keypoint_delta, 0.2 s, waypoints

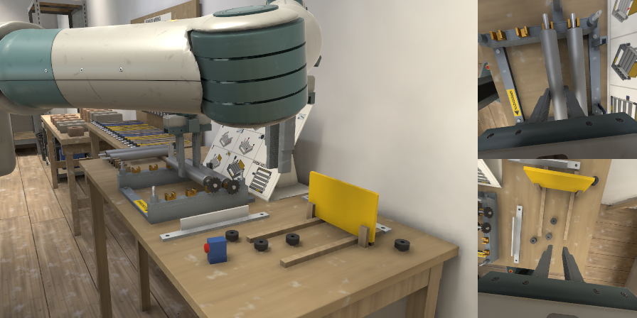R 76 181 688, 0 100 0, 52 0 -85, 26. L -143 301 1053, 0 100 0, 85 0 53, 33. Base. Camera 375, 0 24 97, 100 -1 0

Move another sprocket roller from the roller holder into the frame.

L499512500491500494511500507 B500500500
